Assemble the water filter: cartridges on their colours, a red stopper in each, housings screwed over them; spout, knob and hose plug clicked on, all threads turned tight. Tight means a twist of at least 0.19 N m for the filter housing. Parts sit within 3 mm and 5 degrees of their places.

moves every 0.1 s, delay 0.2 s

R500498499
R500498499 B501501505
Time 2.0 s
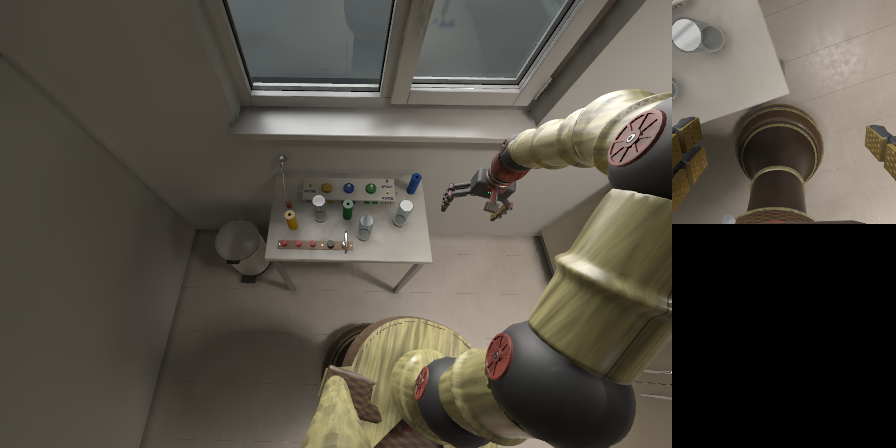C564 R600687351500600500595500468132e571542284

B504503516
B508507533
B512510548
B515513561
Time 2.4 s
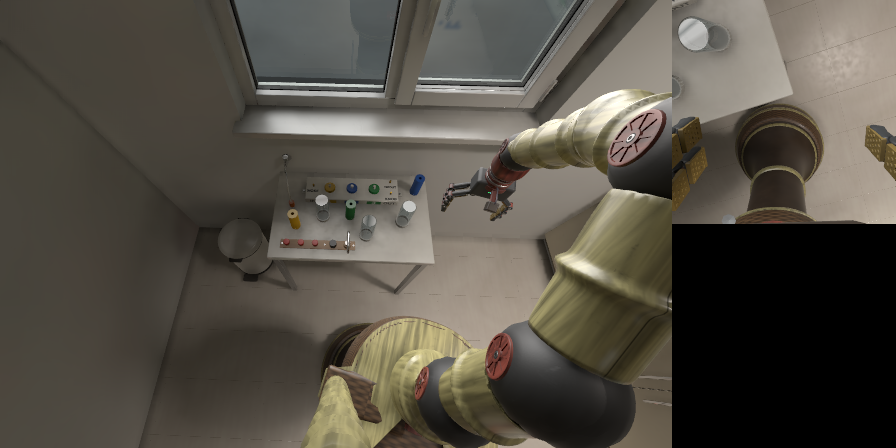C564 R600687351500600500595500468132e571542285

B517514569
B518515573
B518515572
R500498497 B517515567
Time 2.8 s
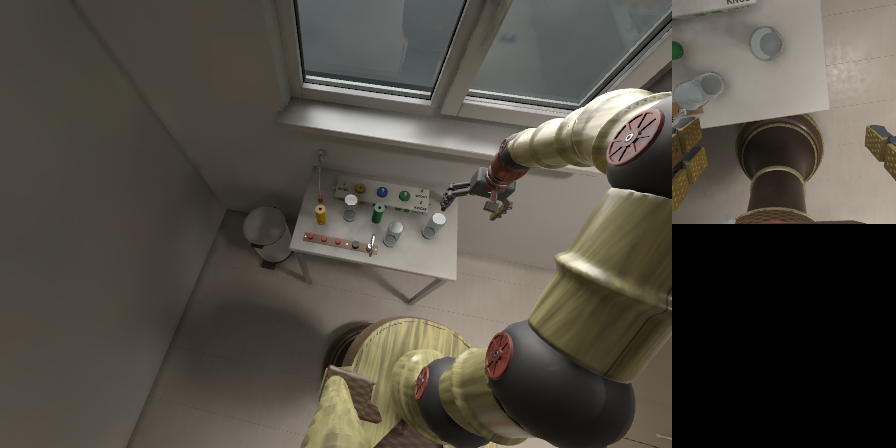C564 R600687351500600500595500468132e572542283

B514513557
B511509544
B507505529
hold
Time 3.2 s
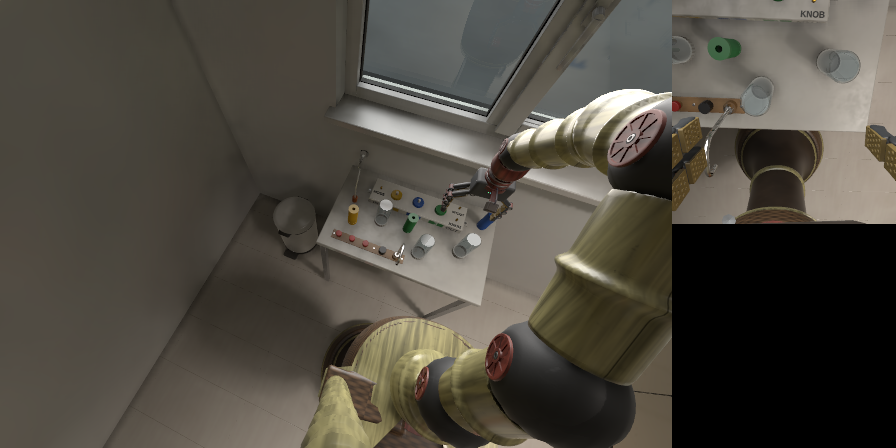C564 R601687350500600500595500468132e571541283

hold
hold
hold
hold
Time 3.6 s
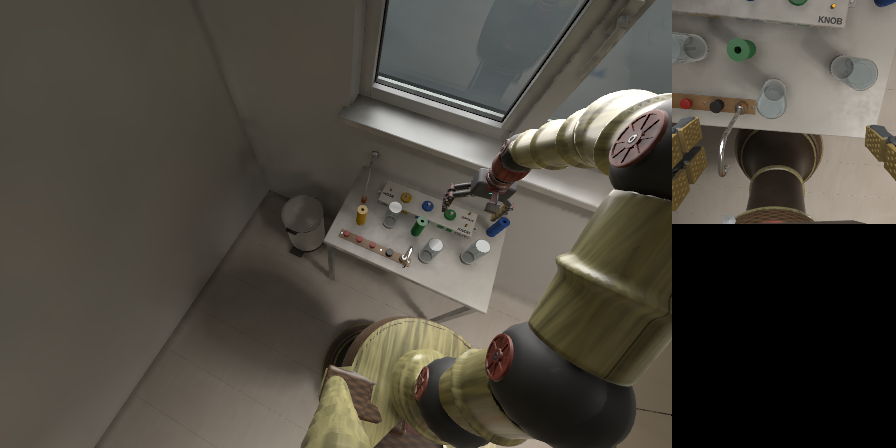C564 R601687351500600500595500468132e571542284

R498493503500500500460
R494486508500501500460
R485482522500504500460
R476485536500506500500
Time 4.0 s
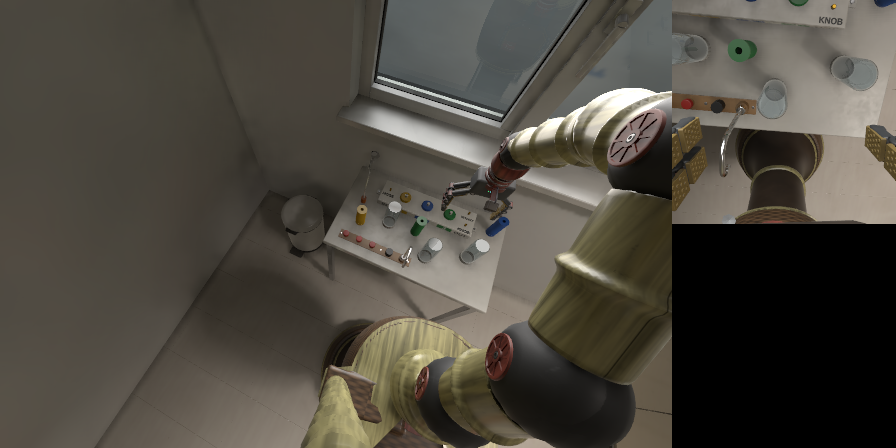C564 R600686352500600500595500468132e570542284

R470492546500506500460
R471499546500506500460
R479507532500504500460
R489510516501502500460
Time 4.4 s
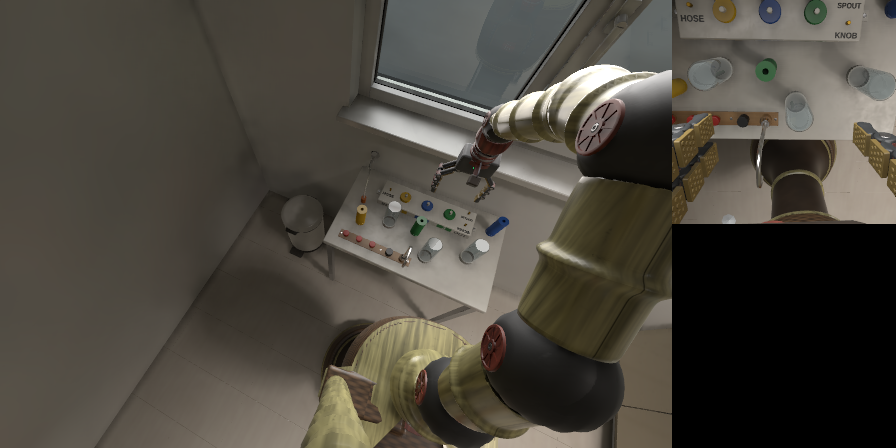C564 R590681368500600499592499461112e567543290

R497506502501501501467
hold
hold
R501499499
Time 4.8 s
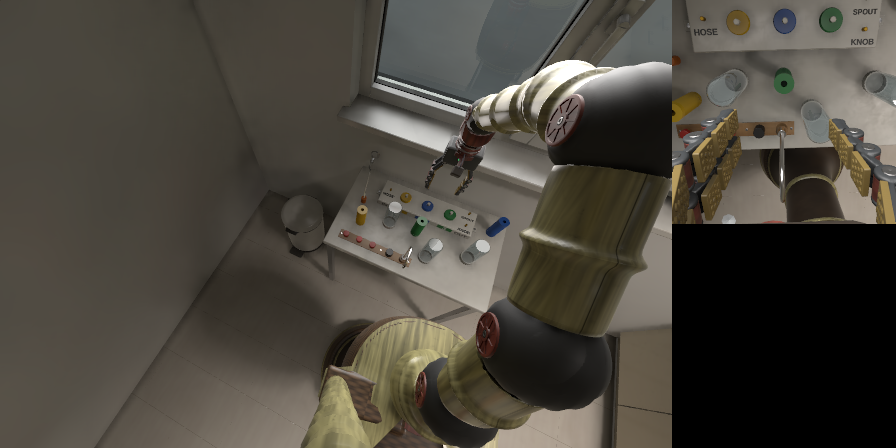C564 R586685373500600499591499458071e565547296

hold
R500502500
R501506499e501510503
R501511498e501516503
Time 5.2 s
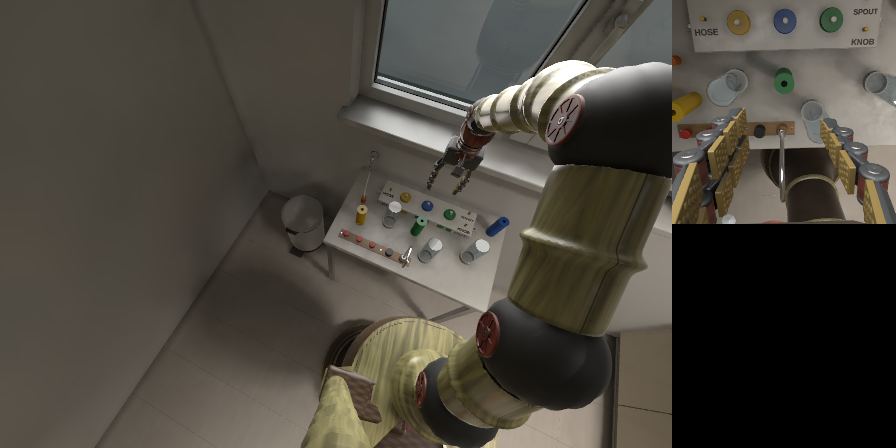C564 R586685374500600499591500458066e565547297

R501517497e501521503
R501520499e501523505
R500524499e501526506
R500523499e501526505
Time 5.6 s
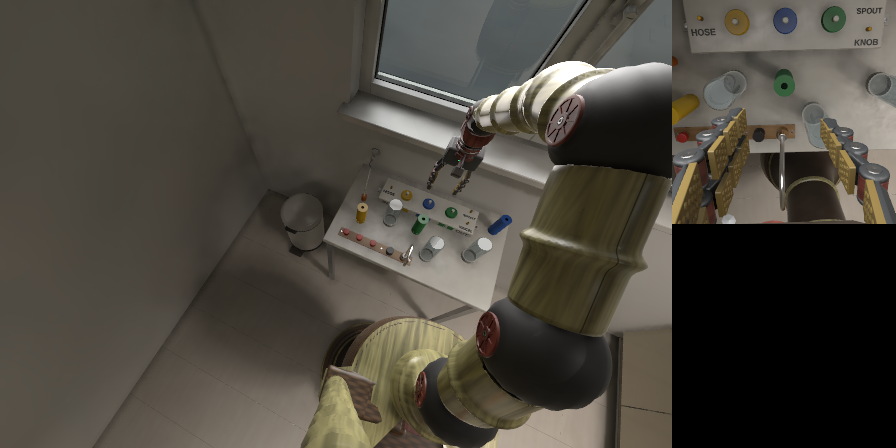C564 R586685374500600499591500458066e565546297

R500521498e501525504
R501519498e501524503
R501519498e501524504
R501519499e501523504
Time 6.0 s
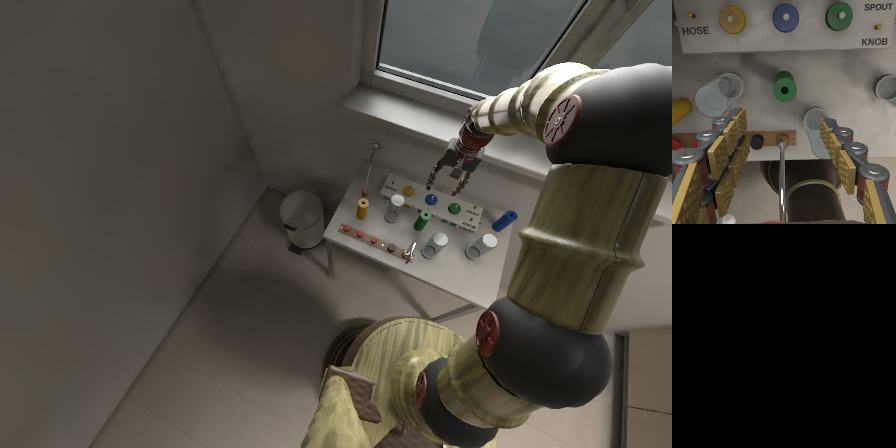C564 R586687374500600499591500458066e565547297

R501518499e501523504
R501519499e501523504
R500519498e501523504
R500519498e501523504
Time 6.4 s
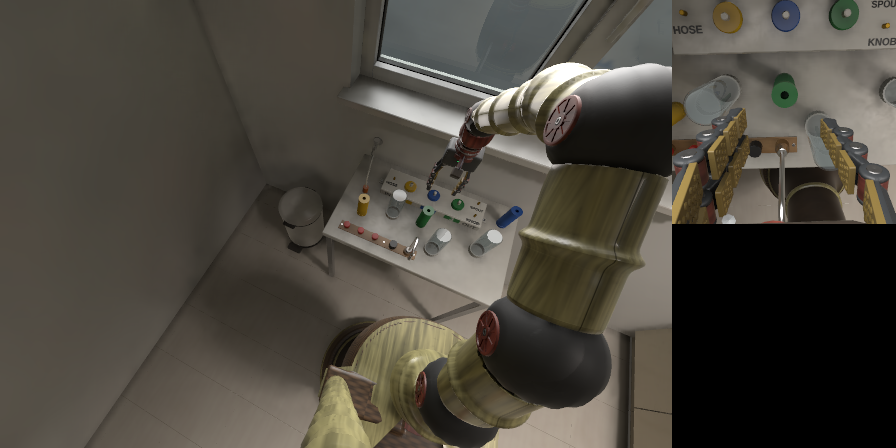C564 R586687374500600499591500458066e565547297

R500518499e501523503
R501519499e501524504
R501518499e501523503
R501518498e501523503
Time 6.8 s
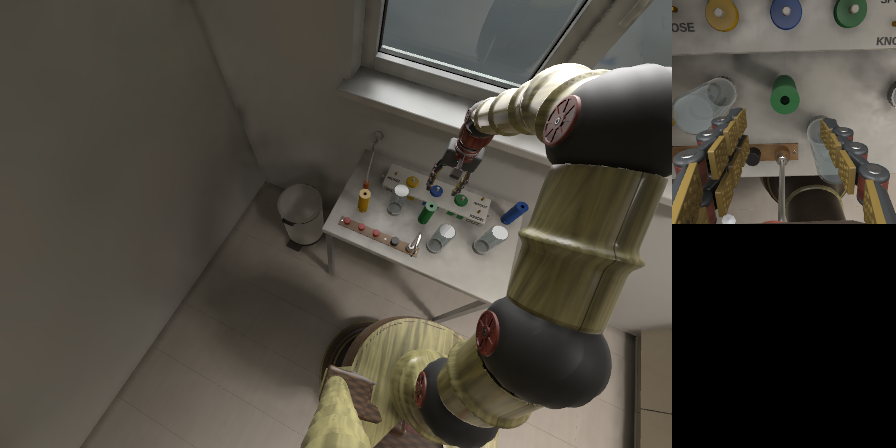C564 R586687374500600499591500458066e565547297

R501518499e501523503
R500520499e501523504
R500519499e501522504
R500517499e501521503
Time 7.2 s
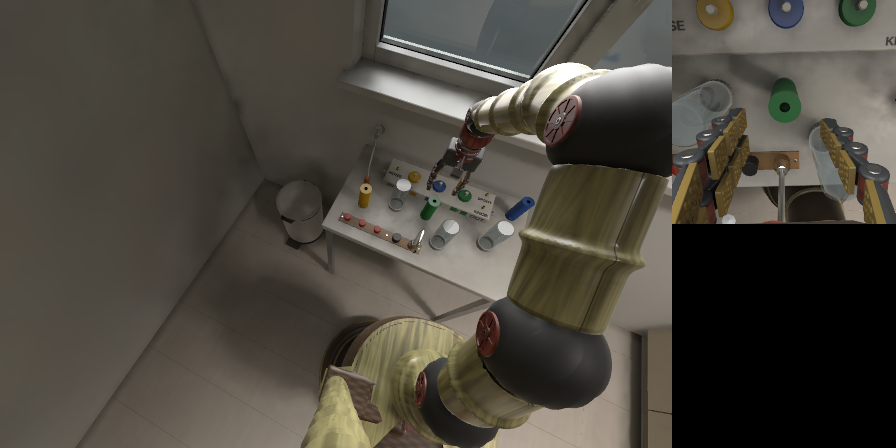C564 R586686374500600499591500458066e565547297

R501516499e501521502
R501517498e501522503
R501516498e501521502
R500511499e500519501
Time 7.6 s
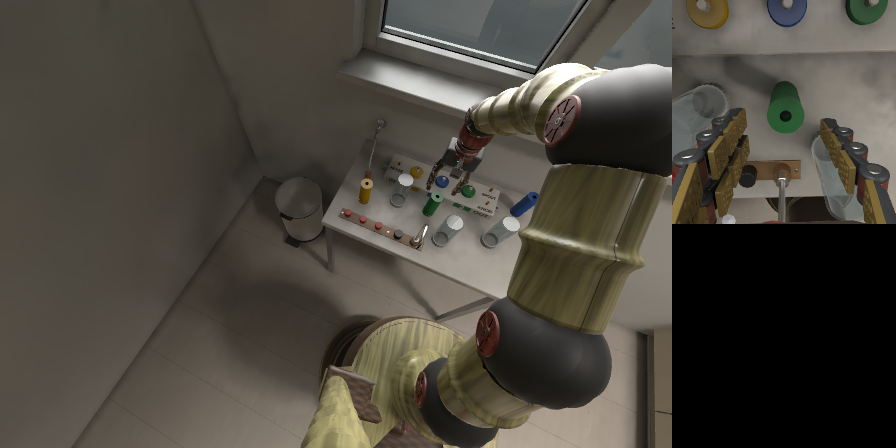C564 R586687374500600499591500458066e565547298

R500505499e500513501
hold
R501499499
hold
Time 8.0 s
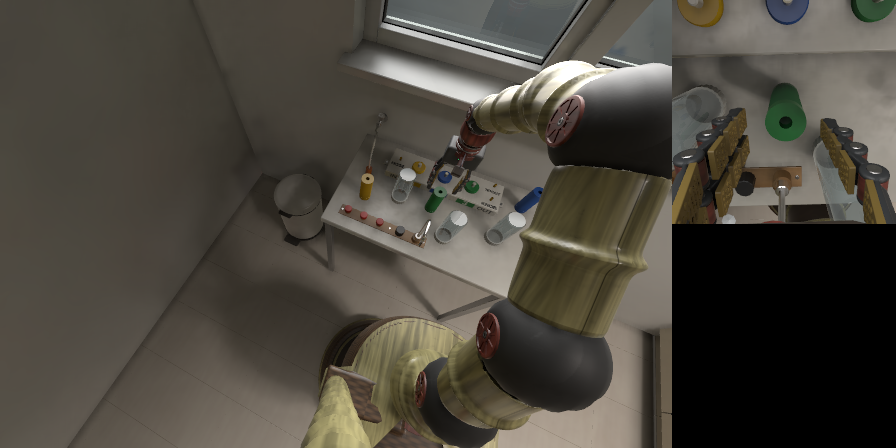C564 R586685374500600499591500458066e565547296

hold
hold
R501506498
R501515498501500500500
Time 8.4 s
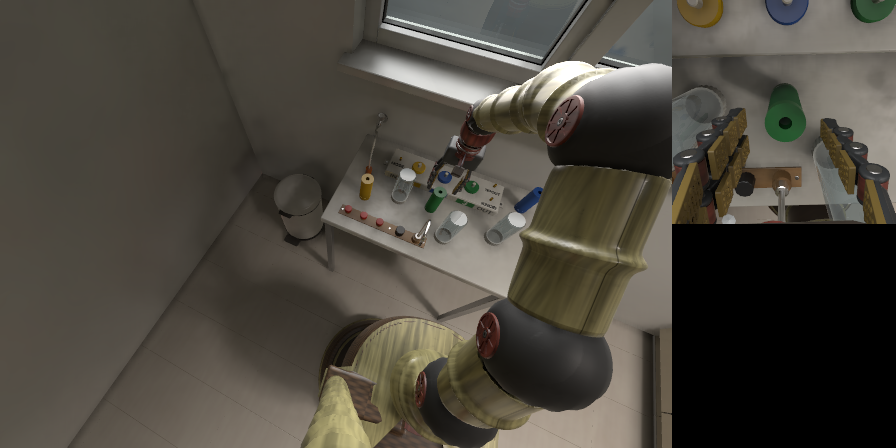C564 R586685374500600499591500458066e565547297

R501527498
R501532498
R500530498
R500521499
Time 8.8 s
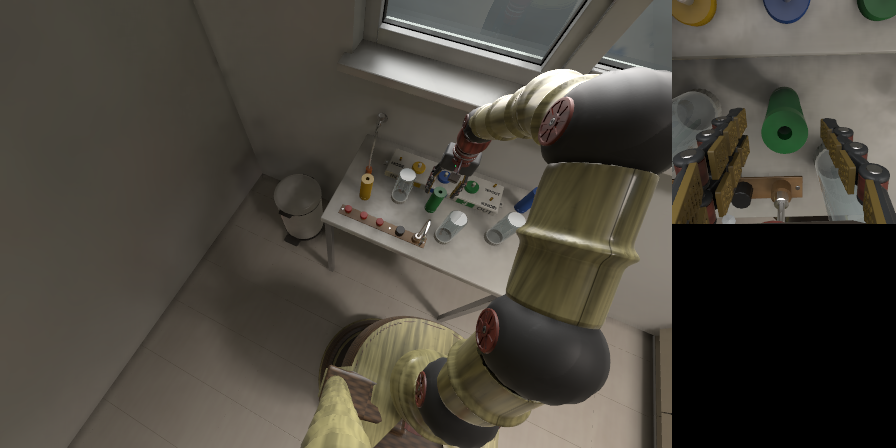C564 R586693374500600500591500458066e566550300

R500509499
hold
R501498498
hold
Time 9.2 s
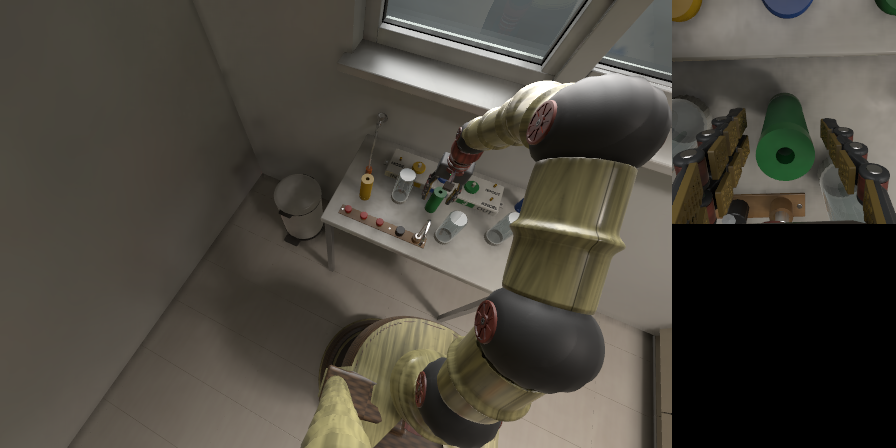C564 R586701374500600500591500458066e567555304

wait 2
R500498499
R500497498
hold
R501498499
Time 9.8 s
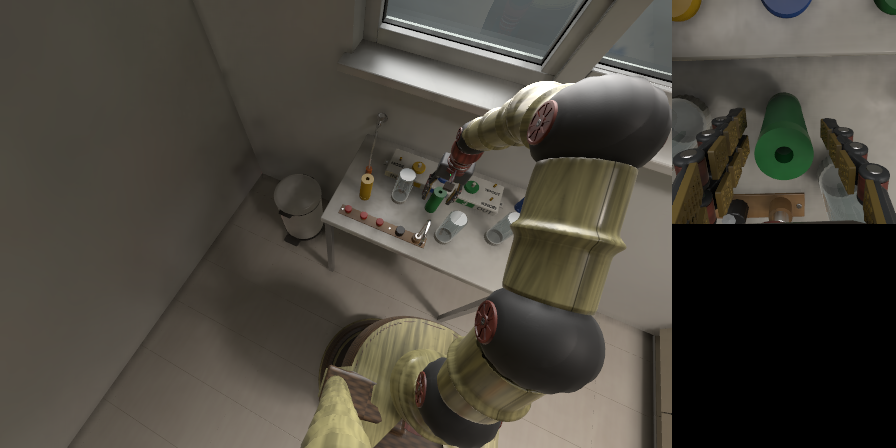C564 R586701374500600500591500458066e567555304

hold
hold
R500498499500500500469
hold
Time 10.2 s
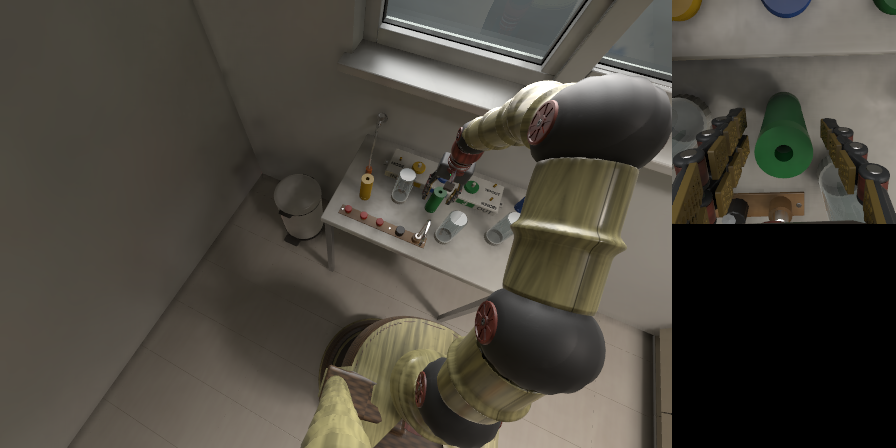C564 R586701374500600500591500458066e567555304

hold
hold
hold
hold
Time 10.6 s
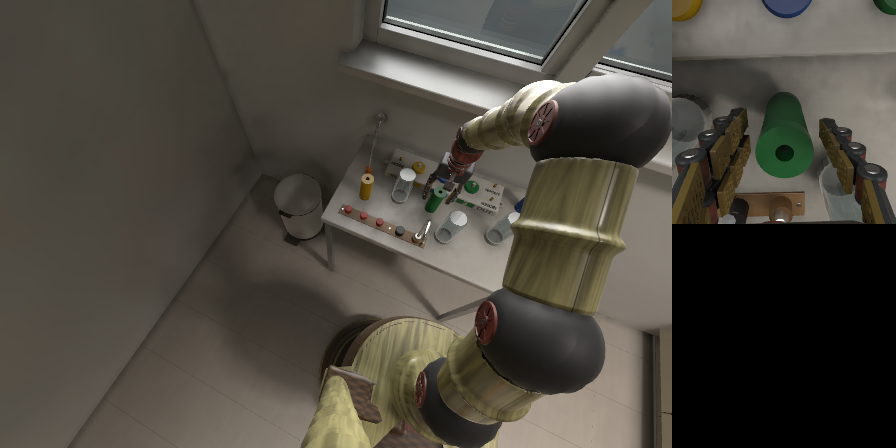C564 R586701374500600500591500458061e567554304

hold
hold
hold
hold
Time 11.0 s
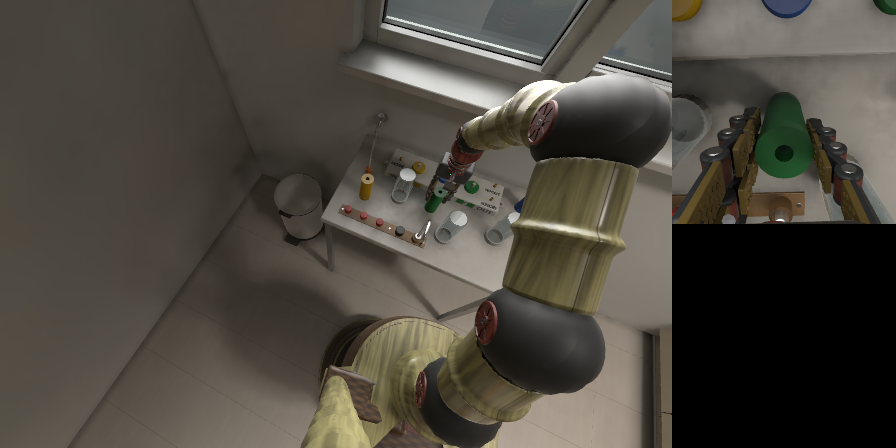C564 R586701374500600500591500458040e567554304

R501495499
R502489499
R507479502
R516469505
R529463511
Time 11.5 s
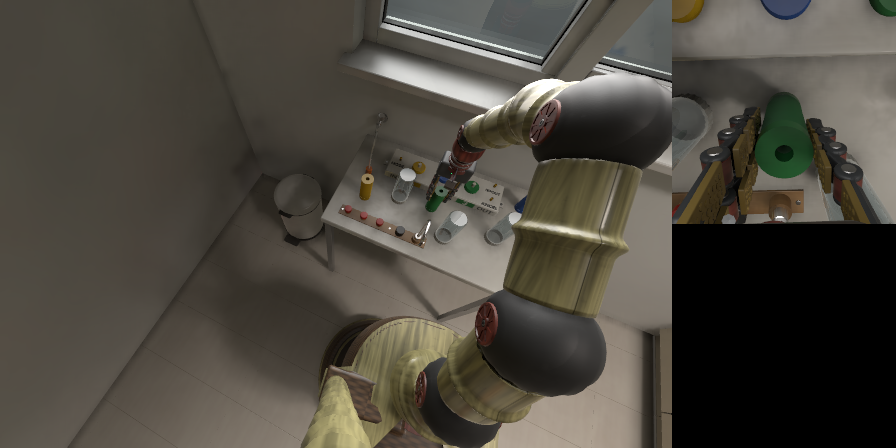C564 R587698373500600500591500458040e567554303

R541463517
R549467522
R553473523
R551478521
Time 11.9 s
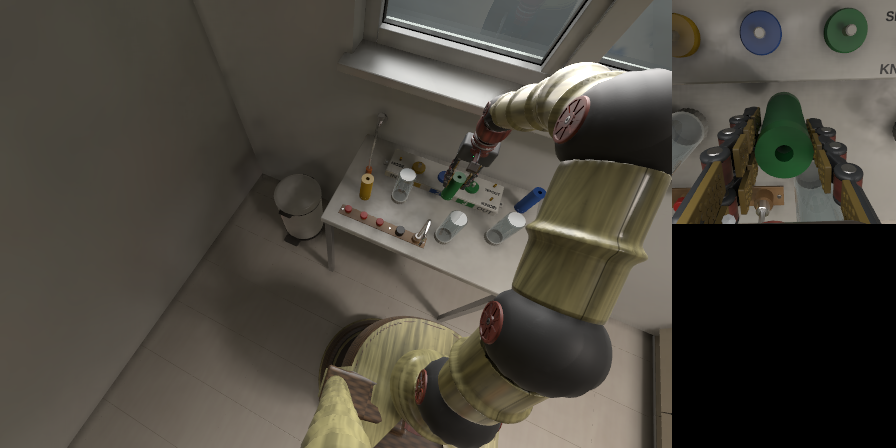C564 R599684379500600500591500458040e571551300

R546484518
R535492514
R521500508
R509504503
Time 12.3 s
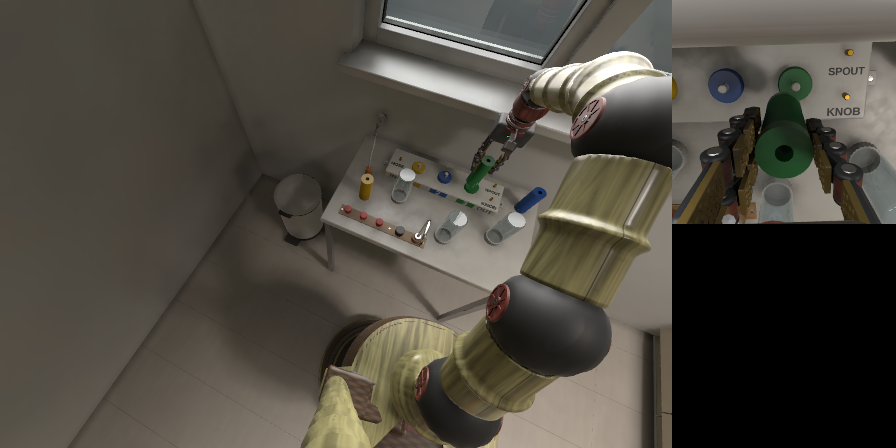C564 R619677388499600500591501458040e579555303

hold
hold
R499497499
hold
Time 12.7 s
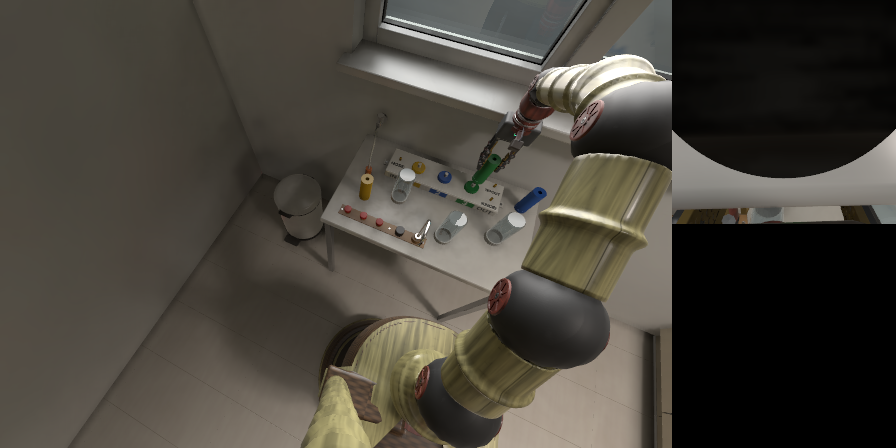C564 R623679389500600500591500458040e582558305

hold
R500503499
R499509499
R499514500
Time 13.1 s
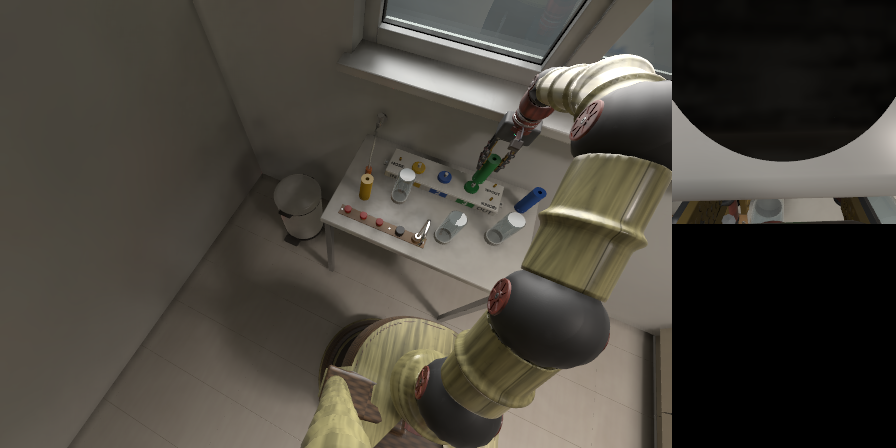C564 R623679389500600500591500458040e582558306

R500514500
R500513499
R500511498
R499509499
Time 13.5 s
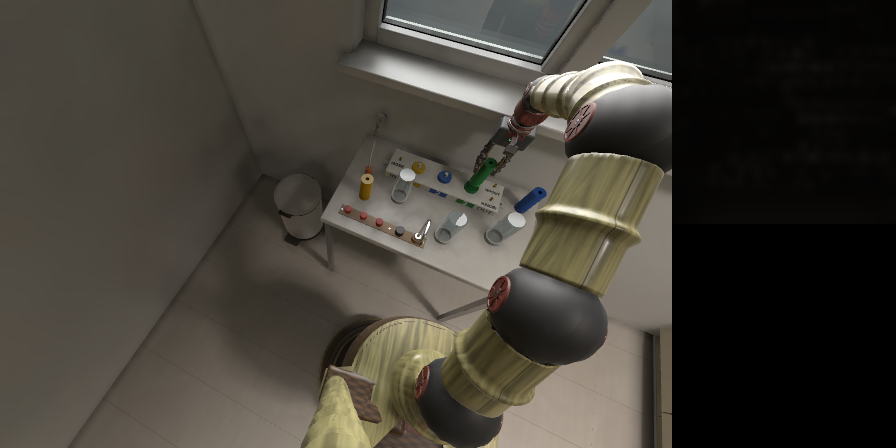C564 R623685390500600500591500458040e583561307

R500507499
R500504499
hold
hold
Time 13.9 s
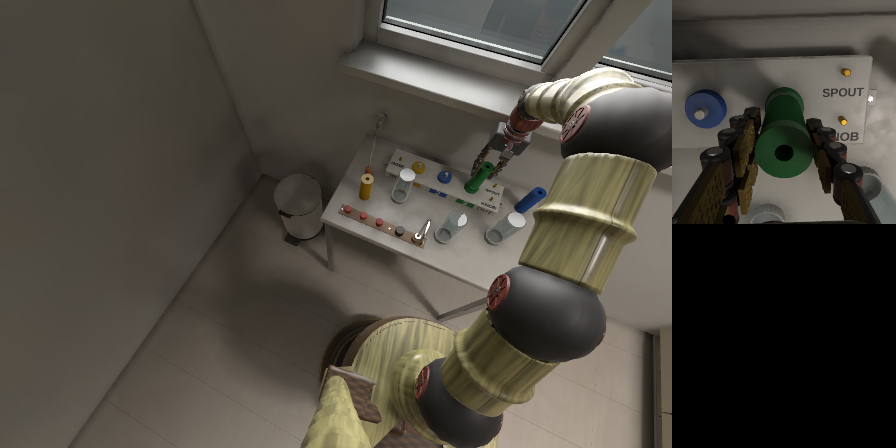C564 R623689389500600500591500458040e584563309

R500499499500500499526
hold
hold
R500499499
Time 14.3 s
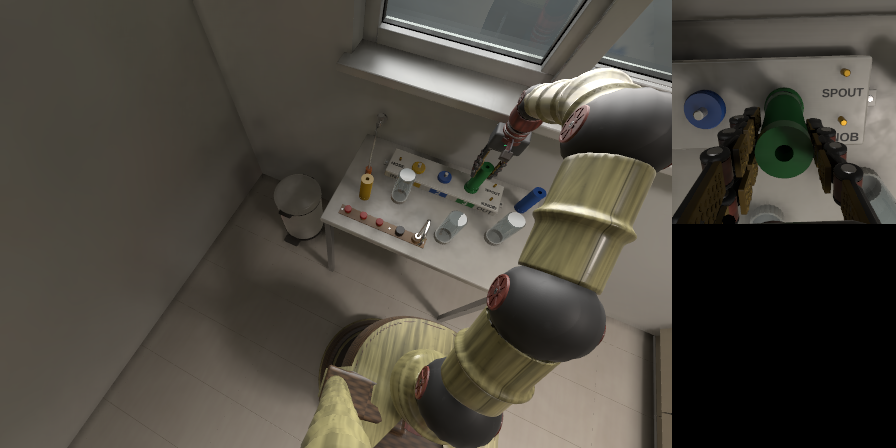C564 R623689390501600500591499458040e584563309

hold
hold
hold
hold
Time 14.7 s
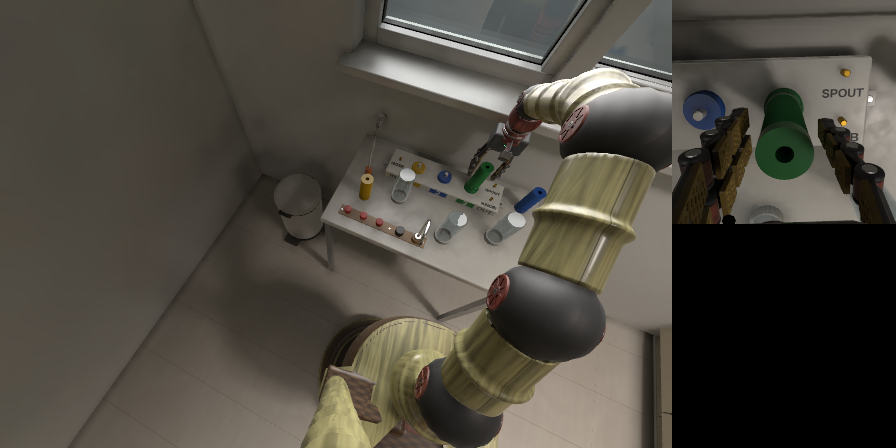C564 R623689390501600500591499458066e584563309

R500495499
R500488499
R502476498
R504462497
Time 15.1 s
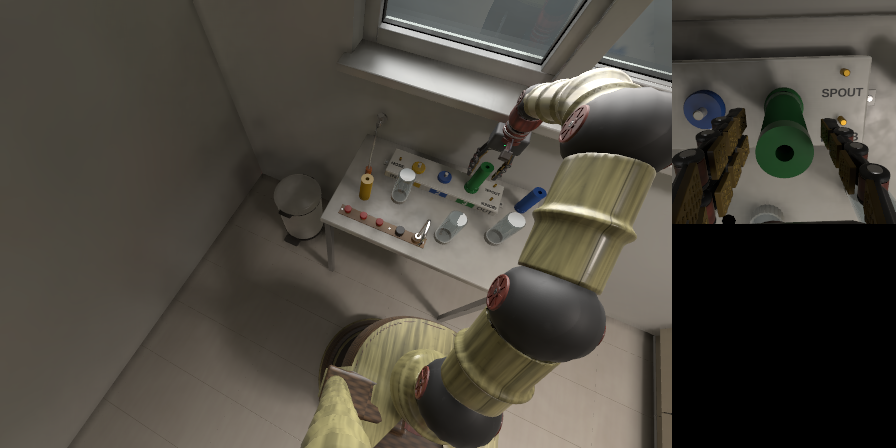C564 R623689389501600500591499458066e583563309

R509455494501500500500
R515458491
R525471486502501499500
R536488483503501499500
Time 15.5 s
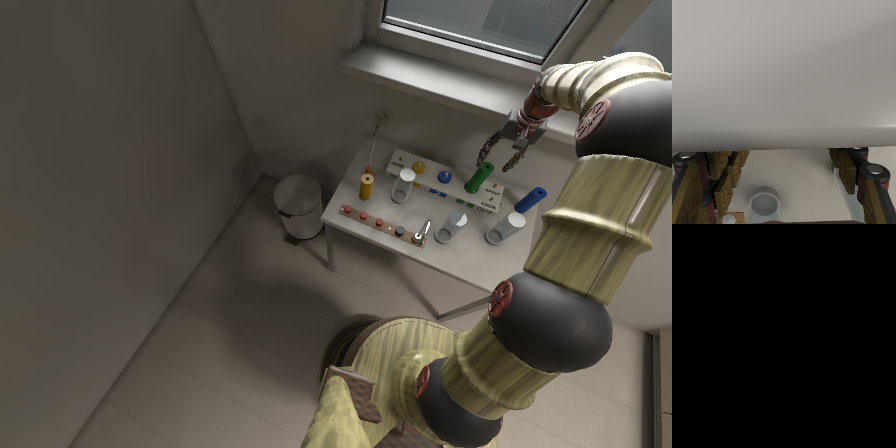C564 R625674388501600501591499458066e582557304

R544502477504502499500
R552508474504502498500
R555510472504502497500
R555511472504502497500
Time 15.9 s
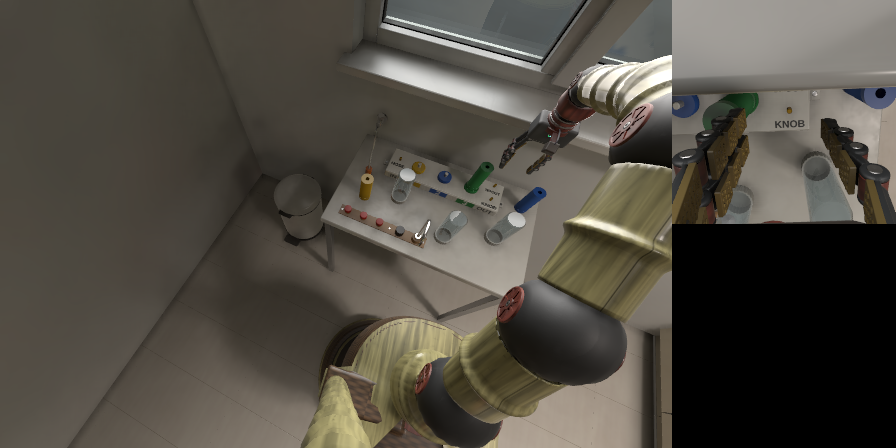C564 R641670381502600506590500456066e587553298

R547516476504502498500
R536524484503501498500
R522527492502501498500
R509522498
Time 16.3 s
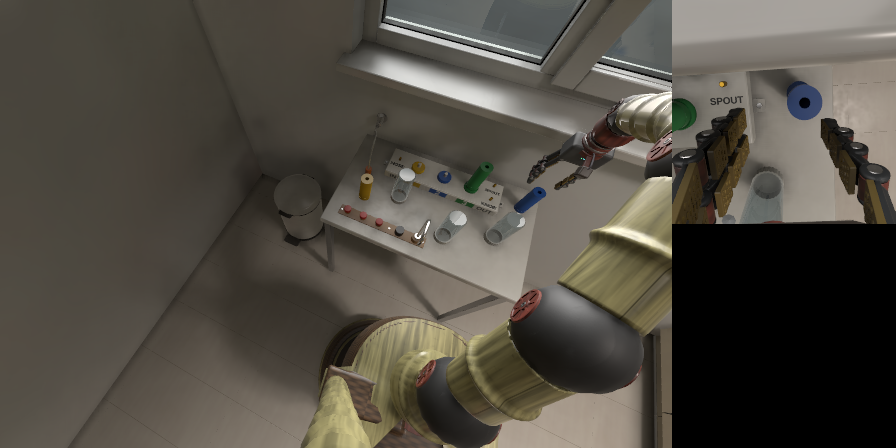C564 R662677371505599511589501454066e596556293

R502511500
R498504500
hold
hold
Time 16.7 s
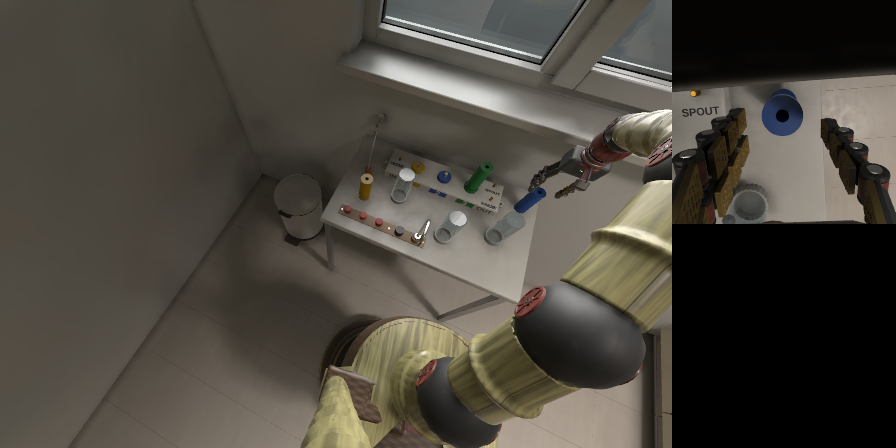C564 R666685370506599512588500453066e601560294

R499498499
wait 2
R498498500
hold
R498498499
hold
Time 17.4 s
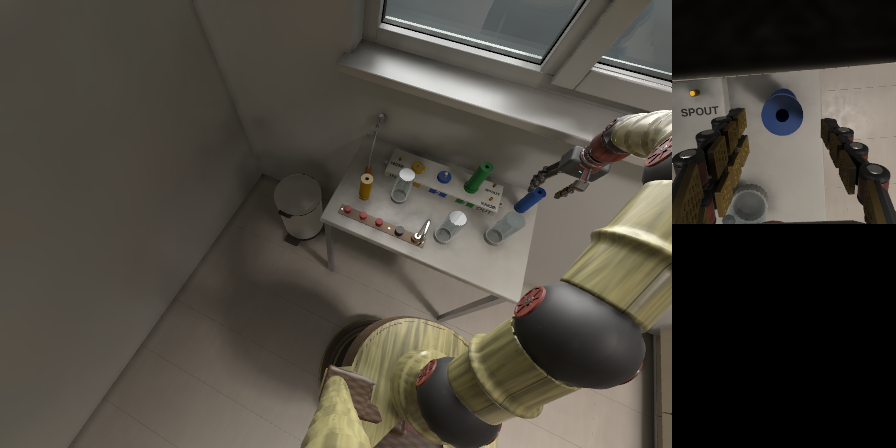C564 R666685370507599512588500453066e601560295

hold
R499505501
R500514502
R500526503
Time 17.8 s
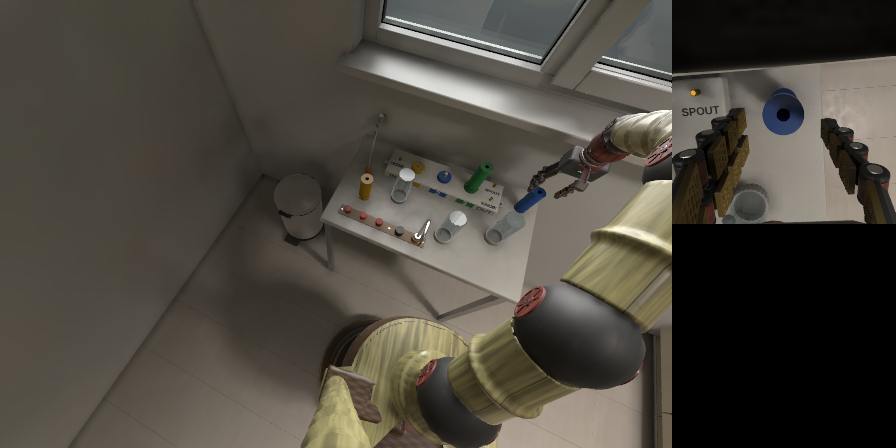C564 R666685370507599512588500453066e601560295

R501531504
R500529503
R501519503
R500508501
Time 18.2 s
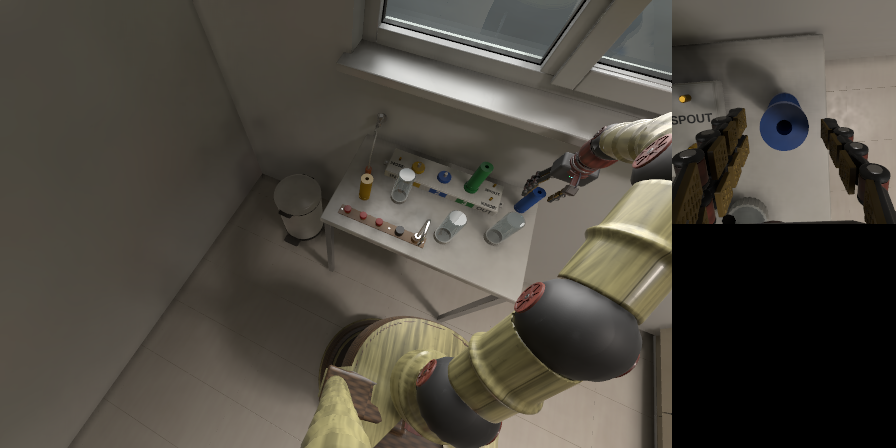C564 R666695371506599512588500453066e604566298

hold
hold
hold
R499499499500500500469
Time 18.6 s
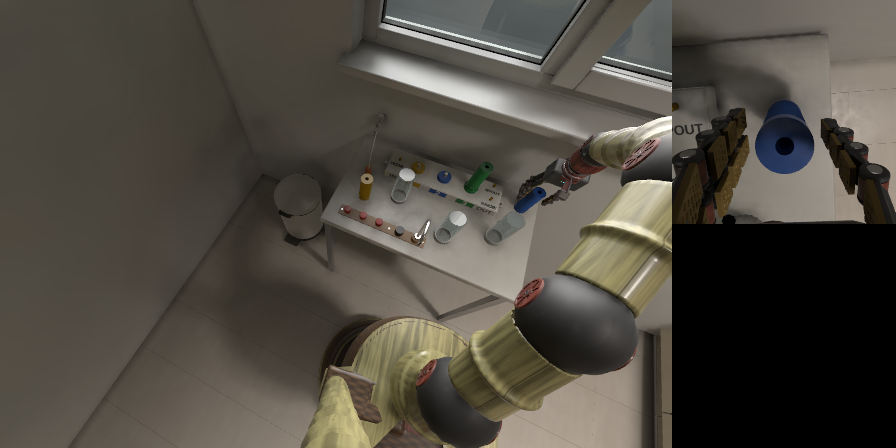C564 R666701372507599512588500453066e605569300

hold
R499498499
hold
hold
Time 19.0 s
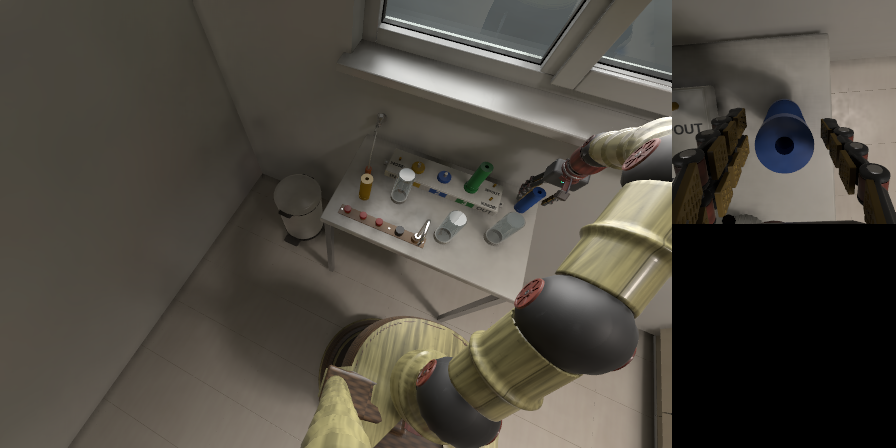C564 R666701372507599512588500453065e605569300

hold
hold
hold
hold
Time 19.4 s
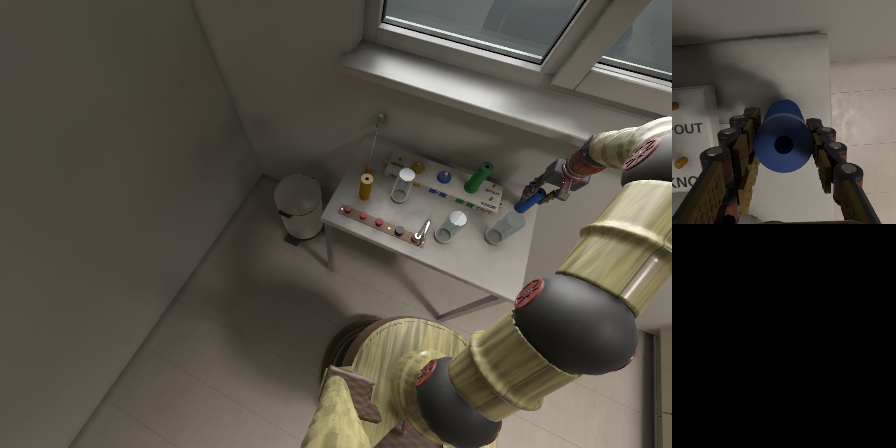C564 R666701372507599512588500453040e605569300

R499498499500500500494
R499497499
R499491499
R498481500
R498463500
R497448500
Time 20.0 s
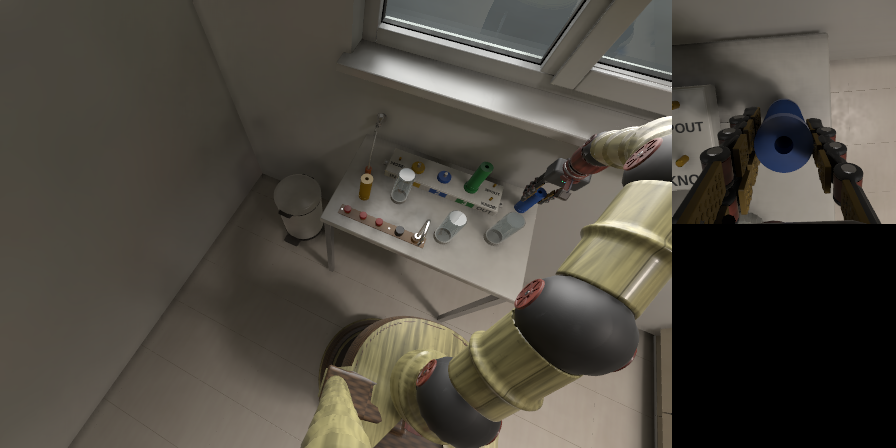C564 R666699371506599512588500453040e605569299

R497435501
R494431501
R489432503
R484437506
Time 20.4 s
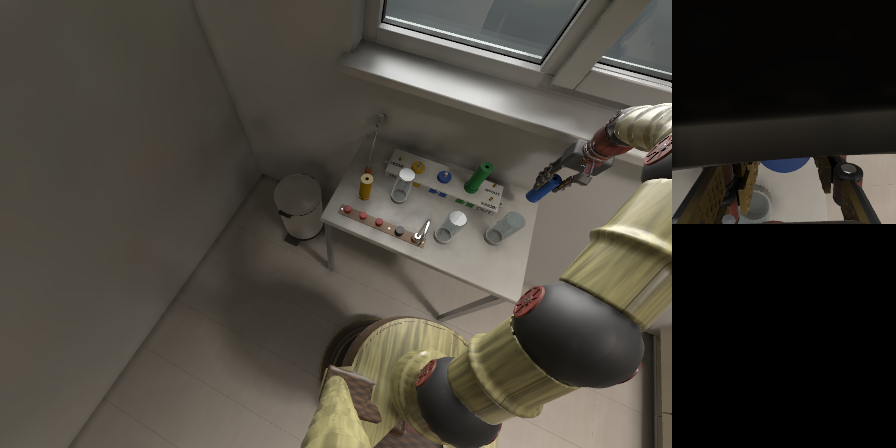C564 R666678372507599512588500453040e600560295

R477454509
R471472512
R460489516
R449495520
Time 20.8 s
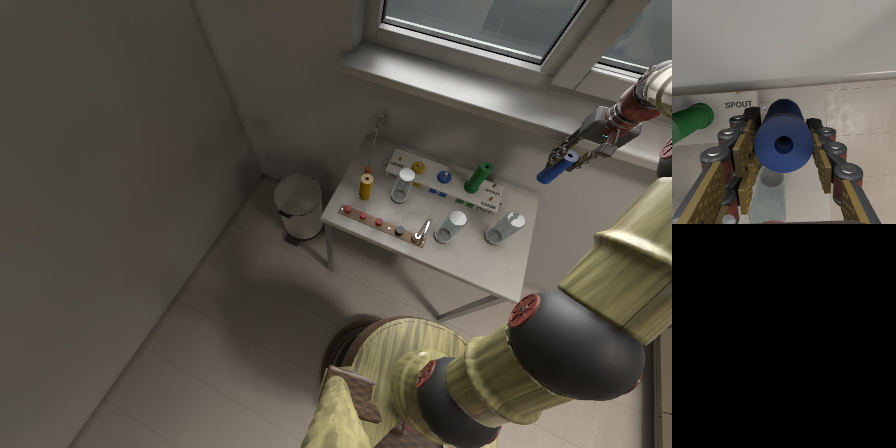C564 R657656376507599512588500453040e591549290

R440498523
R437498525
R435499525
R436499525
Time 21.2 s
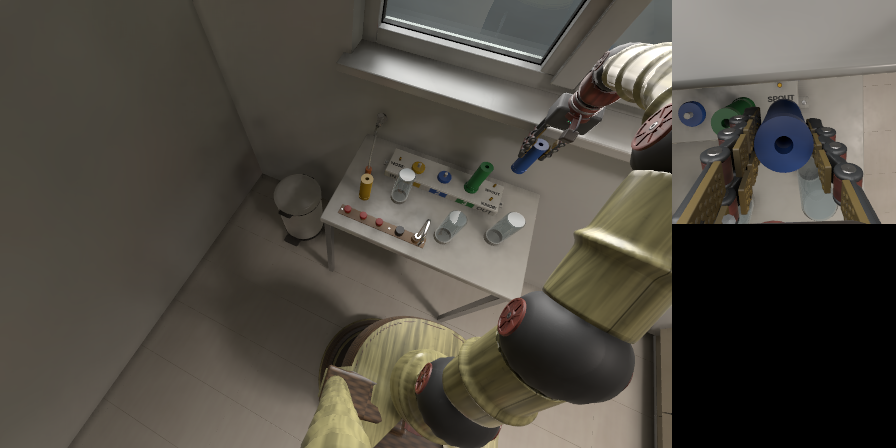C564 R638655384507599512588499453040e584547291

R440499523
R445502521
R456514517
R467527513
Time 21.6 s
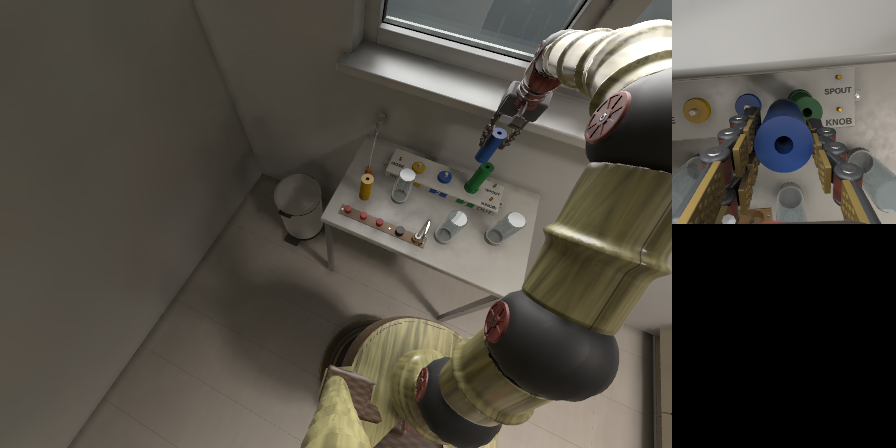C564 R613656394507599512588499453040e573546295

R480542507
R490547503
R496539500
R500523499
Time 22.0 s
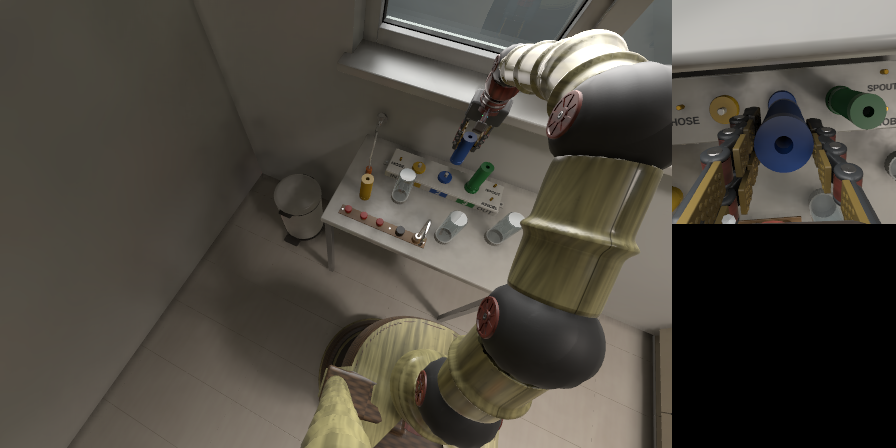C564 R601669400507599511588499453040e569550301

R501508498
R501501498
hold
hold
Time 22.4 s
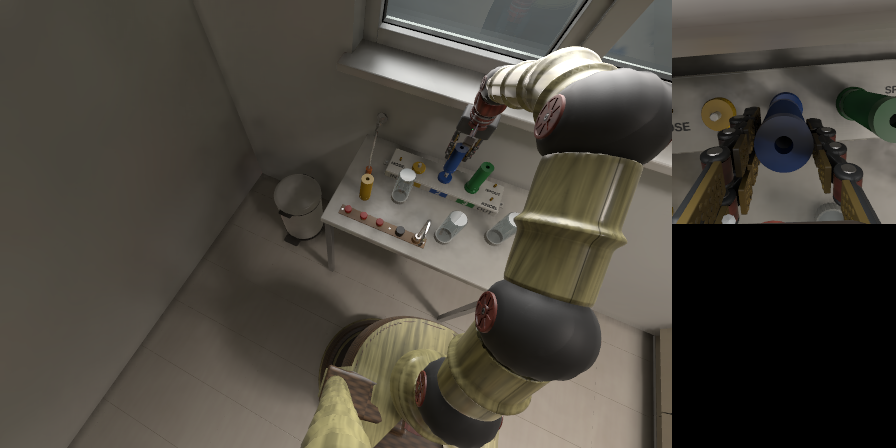C564 R600679400507599512588500453040e569554305

hold
hold
R502498498
hold
R502498498
